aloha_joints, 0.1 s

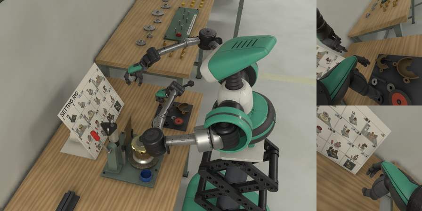R joints 104 56 -91 105 62 -67 55, 596 -200 151, 0 0 -100, 100 0 0, 41, tips 15 19 124, 24 75 125, 7 75 125, -10 40 66, -22 39 60. L joints 85 16 -85 115 44 -75 58, 401 -140 96, 1 -2 -100, -74 67 -2, 90, tips 15 6 124, 24 -99 125, 6 -99 125, -10 -40 66, -21 -39 60. Torso joints 183. Base. Camera 88 1183 1321, 19 -71 -67, -96 -27 1
[1.490, 0.278, -1.486, 2.008, 0.771, -1.309, 1.011, 0.93, 0.015, 0.006, 0.124, 0.024, -0.099, 0.125, 0.006, -0.099, 0.125, -0.010, -0.040, 0.066, -0.021, -0.039, 0.060, 1.813, 0.972, -1.587, 1.839, 1.077, -1.177, 0.968, 0.42, 0.015, 0.019, 0.124, 0.024, 0.075, 0.125, 0.007, 0.075, 0.125, -0.010, 0.040, 0.066, -0.022, 0.039, 0.060, 0.183, 0.000, 0.000, 0.000]

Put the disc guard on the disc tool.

[1.464, 0.149, -1.541, 1.971, 0.747, -1.285, 0.984, 0.93, 0.015, 0.005, 0.124, 0.024, -0.099, 0.125, 0.006, -0.099, 0.125, -0.010, -0.040, 0.066, -0.021, -0.039, 0.060, 1.813, 0.973, -1.587, 1.840, 1.077, -1.177, 0.969, 0.42, 0.014, 0.019, 0.125, 0.024, 0.076, 0.125, 0.007, 0.075, 0.125, -0.010, 0.040, 0.066, -0.021, 0.039, 0.059, 0.183, 0.000, 0.000, 0.000]
